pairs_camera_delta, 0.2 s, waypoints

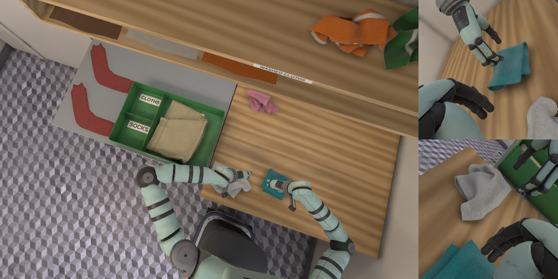R 317 231 1172, 18 30 94, -86 -41 30, 37, tips 13 15 104, 18 64 105, 4 64 105. L 147 180 1158, 0 21 98, -98 20 -4, 48, tips 13 -9 104, 18 -70 105, 4 -70 105. Base. Camera 2073, 0 -21 -98

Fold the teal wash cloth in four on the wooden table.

R: position x=-4 y=-2 z=+4 rotation rx=-0.3 ry=+0.5 rz=+0.1 grip=+1 thumb thumb_x=+0 thumb_y=-1 thumb_z=+0 index index_x=+0 index_y=+0 index_z=+0 middle middle_x=+0 middle_y=-1 middle_z=+0 | L: position x=+0 y=+0 z=+0 grip=+1 thumb thumb_x=+0 thumb_y=+0 thumb_z=+0 index index_x=+0 index_y=+1 index_z=+0 middle middle_x=+0 middle_y=+0 middle_z=+0 | base forward=+0 left=+0 turn_left=+0.0
